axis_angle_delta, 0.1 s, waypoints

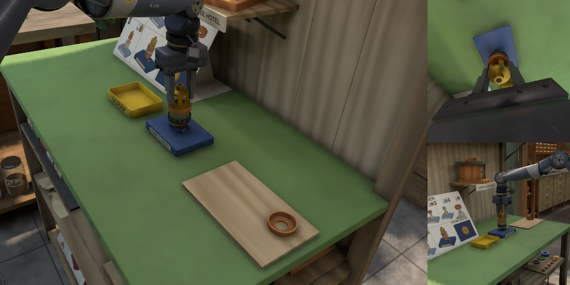R 670 44 978, -1 0 -100, -97 24 1, 43. Base. Camera 63 -524 1436, 65 49 -58, 64 -77 7

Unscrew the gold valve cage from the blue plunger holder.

position: 0.0 0.0 0.0; rotation: 0.00 0.00 1.00 22.5; gripper: 3.3
base: 0.0 0.0 0.0
